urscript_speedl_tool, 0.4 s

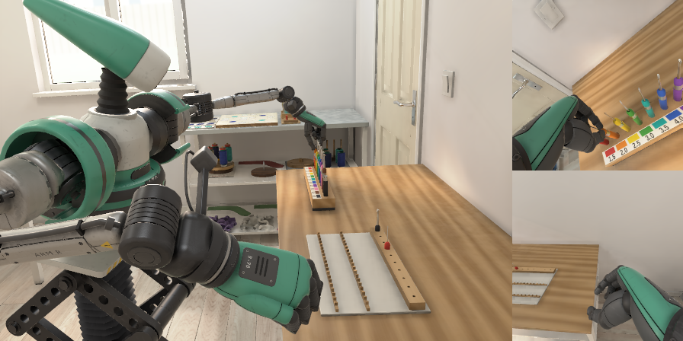R 26 312 497, 16 80 58, 96 0 -27, 13, tips 15 27 124, 15 67 126, 6 44 74, -10 41 66, -21 39 60. L 198 388 1611, 1 100 0, -100 1 2, 0, tips 15 -38 124, 16 -54 125, 6 -44 70, -10 -40 62, -21 -40 56. Base. Camera 522, -1 28 96, 100 5 0

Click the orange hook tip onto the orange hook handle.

speedl(in_tool([0.000, 0.000, 0.000, 0.00, 0.00, 0.00]), a=5) # right
rq_move(219) # right
set_thumb([0.000, 0.000, 0.000]) # right
set_index([0.000, 0.000, 0.000]) # right
set_middle([0.000, 0.000, 0.000]) # right
set_ring([0.000, 0.000, 0.000]) # right
set_little([0.000, 0.000, 0.000]) # right
speedl(in_tool([-0.007, -0.002, 0.002, -0.09, 0.01, 0.00]), a=5) # left
rq_move(255) # left
set_thumb([0.000, 0.000, 0.000]) # left
set_index([0.000, 0.000, 0.000]) # left
set_middle([0.000, 0.000, 0.000]) # left
set_ring([0.000, 0.000, 0.000]) # left
set_little([0.000, 0.000, 0.000]) # left
set_base([0.000, 0.000, 0.000])
